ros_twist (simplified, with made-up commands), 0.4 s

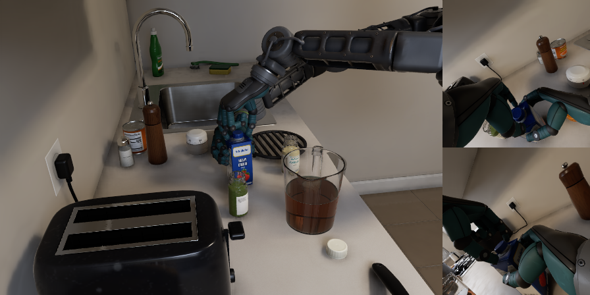R 736 121 86, -15 95 -28, 99 16 3, 47, tips 19 12 124, 22 74 126, 4 74 126, -13 74 122. L 734 120 137, 0 -1 -100, -98 -20 0, 24, tips 15 -20 124, 15 -74 125, 6 -43 74, -10 -40 66. Camera 841 946 525, -7 -89 -45, -99 10 -5

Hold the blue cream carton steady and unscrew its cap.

right_twist: {linear: {x: 0.000, y: 0.000, z: 0.000}, angular: {x: 0.00, y: 0.00, z: 0.00}}
right_gripper: {position: 0.032}
right_thumb: {thumb_x: 0.000, thumb_y: 0.000, thumb_z: 0.000}
right_index: {index_x: 0.000, index_y: 0.000, index_z: 0.000}
right_middle: {middle_x: 0.000, middle_y: 0.000, middle_z: 0.000}
right_ring: {ring_x: 0.000, ring_y: 0.000, ring_z: 0.000}
left_twist: {linear: {x: 0.001, y: -0.002, z: 0.002}, angular: {x: 0.00, y: -0.02, z: -1.61}}
left_gripper: {position: 0.024}
left_thumb: {thumb_x: 0.000, thumb_y: 0.000, thumb_z: 0.000}
left_index: {index_x: 0.000, index_y: 0.000, index_z: 0.000}
left_middle: {middle_x: 0.000, middle_y: 0.000, middle_z: 0.000}
left_ring: {ring_x: 0.000, ring_y: 0.000, ring_z: 0.000}
